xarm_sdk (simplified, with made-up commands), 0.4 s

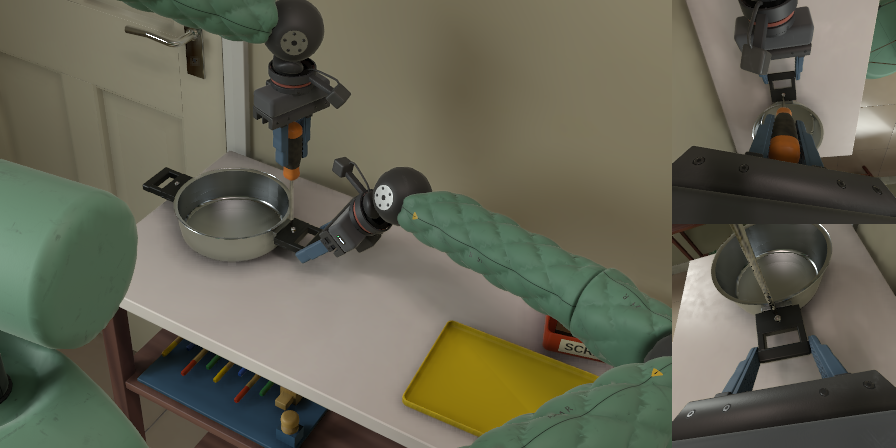R 754 107 47, -2 69 -73, 100 3 0, 66. L 751 156 207, 0 0 -100, -95 31 0, 28. Base. Camera -202 -455 972, 68 38 -62, 51 -86 4
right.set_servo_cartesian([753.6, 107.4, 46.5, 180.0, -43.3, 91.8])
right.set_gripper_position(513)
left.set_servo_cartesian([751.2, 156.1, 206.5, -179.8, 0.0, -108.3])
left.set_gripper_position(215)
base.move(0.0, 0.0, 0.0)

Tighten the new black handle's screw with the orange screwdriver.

right.set_servo_cartesian([753.3, 107.3, 46.3, 180.0, -43.2, 91.7])
right.set_gripper_position(436)
left.set_servo_cartesian([752.9, 155.5, 198.6, -180.0, 0.0, -117.3])
left.set_gripper_position(0)
